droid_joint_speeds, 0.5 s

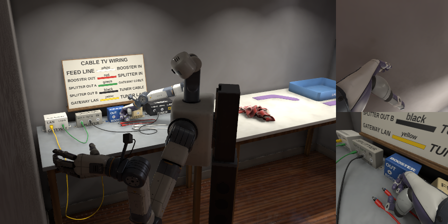R joints 59 85 -77 80 -91 27 -138, 560 -592 26, 29 35 -89, 80 -61 2, 10, tips 17 28 106, 18 62 107, 6 44 74, -10 40 66, -21 39 59. L joints 19 36 71 124 78 -90 69, 367 504 385, 75 -66 1, -66 -75 -9, 96, tips 15 12 123, 21 -106 124, 4 -106 125, -13 -107 122, -28 -104 102. Torso joints 588. Base. Camera -66 1326 849, 15 -92 -36, -99 -16 0

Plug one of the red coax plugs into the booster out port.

[0.05, -0.12, -0.18, -0.12, 0.11, -0.11, -0.09, 0.83, 0.000, 0.000, 0.000, 0.000, 0.005, 0.000, 0.000, 0.000, 0.000, 0.000, 0.000, 0.000, 0.000, 0.000, 0.000, -0.01, -0.01, 0.03, -0.01, 0.02, -0.01, -0.02, 0.00, 0.000, 0.000, 0.000, 0.000, 0.000, 0.000, 0.000, 0.000, 0.000, 0.000, 0.000, 0.000, 0.000, 0.000, 0.000, 0.004, 0.000, 0.000, 0.000]
